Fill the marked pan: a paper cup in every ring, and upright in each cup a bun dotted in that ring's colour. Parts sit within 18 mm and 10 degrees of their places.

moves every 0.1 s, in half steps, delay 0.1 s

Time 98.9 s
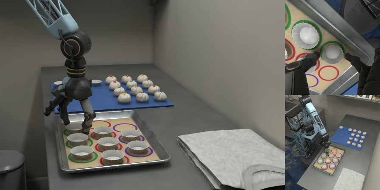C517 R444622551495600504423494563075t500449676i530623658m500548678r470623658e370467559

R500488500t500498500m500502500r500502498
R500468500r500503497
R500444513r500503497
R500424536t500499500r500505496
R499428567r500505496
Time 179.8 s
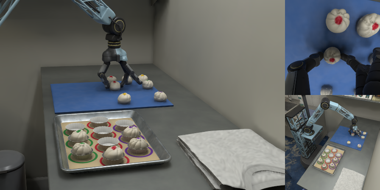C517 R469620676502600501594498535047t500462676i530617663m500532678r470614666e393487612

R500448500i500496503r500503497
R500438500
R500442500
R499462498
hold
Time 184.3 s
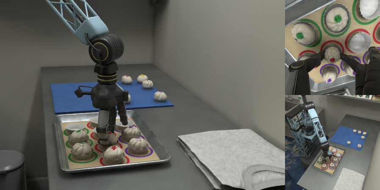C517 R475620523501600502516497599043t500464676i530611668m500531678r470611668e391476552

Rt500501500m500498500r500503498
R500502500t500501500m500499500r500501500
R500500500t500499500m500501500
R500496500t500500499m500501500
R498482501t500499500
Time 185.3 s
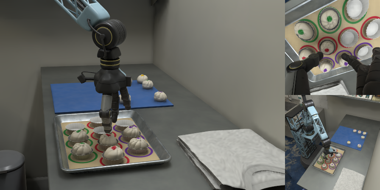C517 R479606532501600502516498599060t500457675i530622660m500541678r470621660e385473556

R544494608r500503497
R545498610501498502500r500502498
R544500608501498502500i500501499
R545500610500496500500r500504496
R543500610
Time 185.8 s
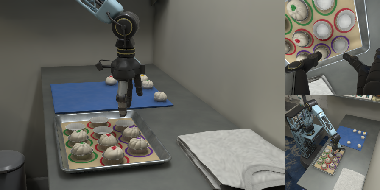C517 R489606559500600502514498599063t500456675i530624657m500542678r470622660e391476565

R543500610502498499500
R545500610502498499500
R545502610502496499500
R544500608
R544500608500496500500
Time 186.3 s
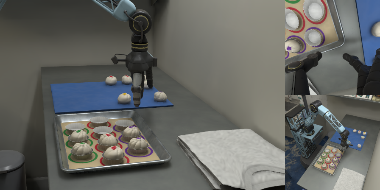C517 R500606587500600502512498599063t500456675i530624657m500542678r470622659e399481574

R544498608
R543500610502496499500e535532550
R542500609
R545500610502496499500
R545500610
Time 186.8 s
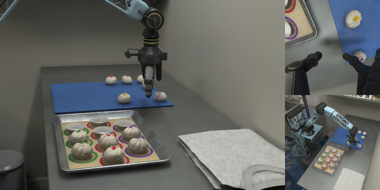C517 R511605614500600502510498600063t500456675i530624657m500542678r470622659e409490586

R543502606
R538504601501498497500
R535508590
R527512565
R518512540
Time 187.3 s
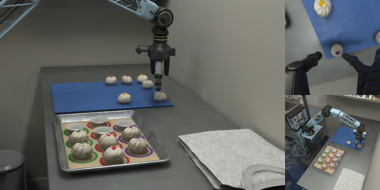C517 R520607638500600502508498600063t500456675i530625657m500542678r470622659e418501597

R509508518
R501502506
hold
hold
hold
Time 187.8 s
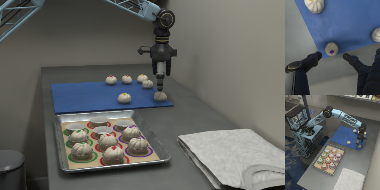C517 R521608640500600502508498600063t500456675i530625657m500542678r470622659e418502599

R499512498
R501526497
R500540496
R501546497t500501500m500499500r500503497
R499542498
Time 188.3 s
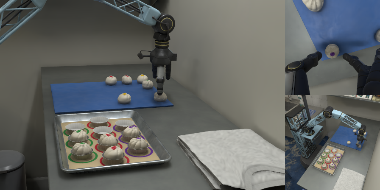C517 R521615640500600502508498600063t500456675i530625657m500542678r470622659e420504599

R500534500t500503500i500497503m500495500r500501499
R500524500t500501500i500500499m500499500r500503497
R500514500
Rt500503500i500499501m500496500r500502498
Rt500501500i500503497m500499500r500504496
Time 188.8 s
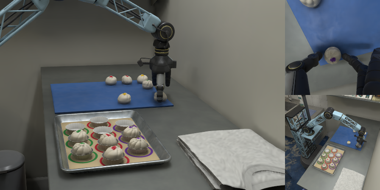C517 R521621640500600502508498600059t500457676i530620661m500540678r470620661e422506599

Rt500501500m500498500r500504496
Rt500503500i500501499m500496500r500502498
Ri500504496m500497500r500505496
Rt500506500m500494500
Rt500508500
Rt500510500m500495500
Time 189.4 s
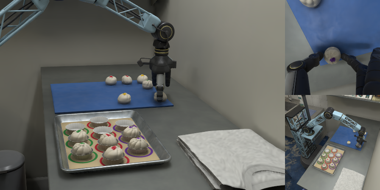C517 R521621640500600502508497600049t500462676i530620661m500534678r470622660e422506599

Rt500501500i500504497m500496499r500502498
Ri500501499m500495499r500498501
Ri500498501r500497503
R500492500t500503499i500496503m500493499r500497502
R499478498i500493505m500494499r500499501
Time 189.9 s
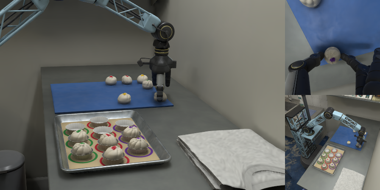C517 R521620640500600502508497600047t500462676i530620661m500533678r470618663e422506599

R499456498t500504499i500492506r500498501
R498440501r500496503
R498440501r500497502
R500452500i500498501r500496503
R502470499
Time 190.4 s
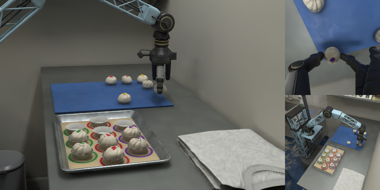C517 R521608640501600503508497600046t500463676i530611667m500532678r470614665e418502598

hold
hold
hold
hold
R493500486
R484500468
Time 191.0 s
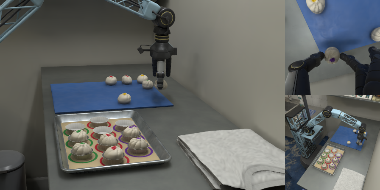C517 R521607640501600502508497600045t500463676i530610668m500532678r470612667e418501597

R472498438
R461498416
R454498400e459450458
R451498395
R452498397
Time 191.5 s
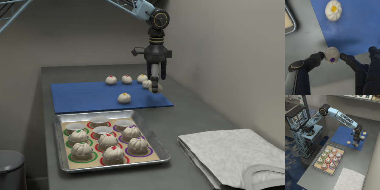C517 R513607621501600503508497600045t500463676i530610668m500532678r470612667e409490588

R453500394
R452498397
R452500397
R452498397
R451500395
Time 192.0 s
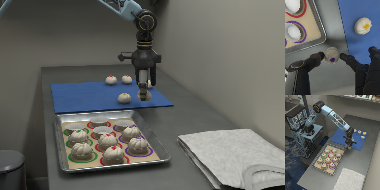C517 R500607592501600503508497600044t500464676i530610668m500532678r470612667e399481576

R452498397
R454500400
R458510409
R463520420498500501500
R473534440
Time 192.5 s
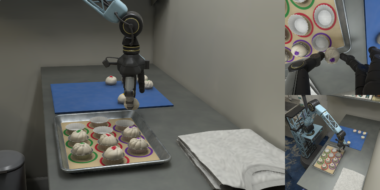C517 R489608570501600503508497600044t500464676i530610668m500531678r470612667e391476567

R482542460
R491546482
R497540495
R500530500
R500520500
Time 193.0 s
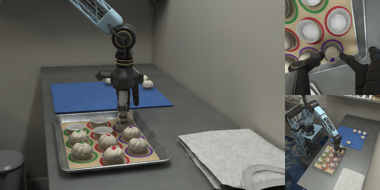C517 R486618563500600503508497600044t500464676i530610668m500531678r470612667e395478565

hold
hold
hold
R500502500m500497500
Rt500501500m500499500
Rt500499500m500501500
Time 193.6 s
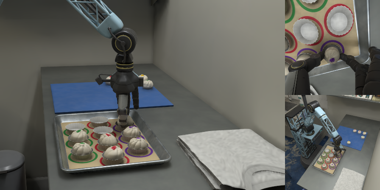C517 R486620563500600503508497600044t500463676i530610668m500531678r470612667e395478565

R500498500m500500499
R500482500m500501500
R501462506t500498500i500503498m500503500r500502498
R504438527t500495500i500508494m500507501r500507494
R510430553500502500500t500492500i500510492m500510500r500510492
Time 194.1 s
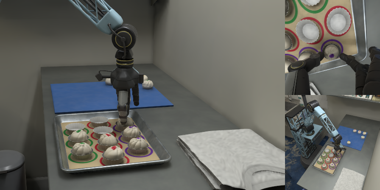C517 R487613565501600503508497600049t500461676i530613666m500534678r470614666e392476565

R515448582500504500500i500509493m500508500r500509493
R519474602501506502500t500496500i500506496m500505500r500506495e503504543
R520494615499506503500i500504498r500504497
R522498618500508500500i500502498
R521498616500508500500
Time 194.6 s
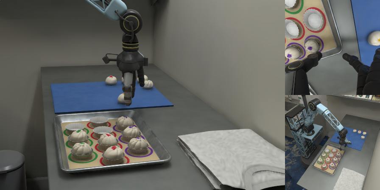C517 R492606593501600502514498599063t500456676i530622660m500542678r470625657e392477575

R522500614500510500500i500503497
R522502614500510500500i500503497
R520500615502510499500i500503497
R520500615502512499500i500503497
R521500616502512499500i500503497
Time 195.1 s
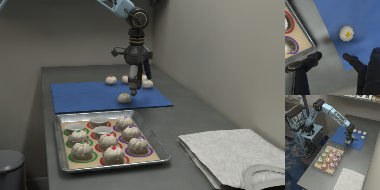C517 R496606619500600502522498597063t500456676i530619662m500542678r470625657e398482587

R521500616502512499500i500503497
R520500615502512499500
R522500614502512499500i500503497
R520500615502510499500i500503497
R520500615502510499500
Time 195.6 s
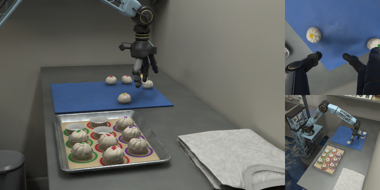C517 R502606648501600502532498595063t500456676i530616664m500542678r470625657e405491601

R520500615500510500500i500505496
R523500616500508500500
R522502614502506499500e524554566
R519504607502506499500i500505496
R515508595502506499500i500504496
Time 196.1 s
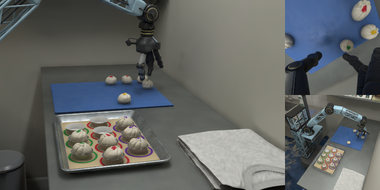C517 R507606676500600502539499592063t500456676i530621660m500542678r470625657e411504618

R514512569
R509512542502502499500i500504496
R504506518i500503497
R501502506
hold
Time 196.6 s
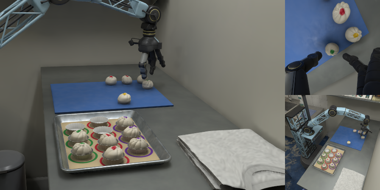C517 R509608687500600502541498591063t500456676i530620661m500542678r470625657e414512624

Ri500503497
hold
R499506498i500503497
R497518499i500503497
R497532499i500506494
R500542500
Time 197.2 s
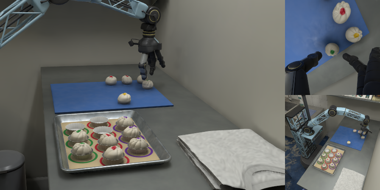C517 R508611687500600502541498591063t500456676i530617663m500542678r470625657e414512624

R500544500t500503500m500497500
R499540498t500502500i500506495m500496500r500499501
R500528500t500503500i500503498m500495500r500496503
R500516500i500505495m500498500r500500499
R500510500t500503500i500503497m500497500r500501499
